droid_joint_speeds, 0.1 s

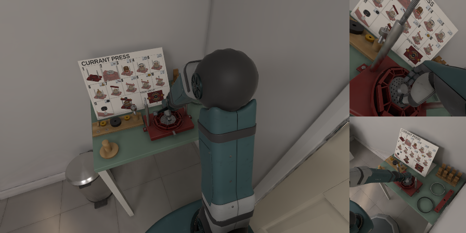R joints 7 17 123 3 0, 565 -45 54, 0 0 -100, 99 -12 0, 36, tips 15 21 124, 21 72 125, 4 72 125. Torso joints 491. Base. Camera 14 143 663, 64 -26 -72, -38 -93 0

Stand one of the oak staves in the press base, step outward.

[0.00, -0.01, 0.00, 0.01, 0.00, 0.62, 0.000, 0.000, 0.000, 0.000, 0.000, 0.000, 0.000, 0.000, 0.000, 0.094, 0.000, 0.000, 0.00]
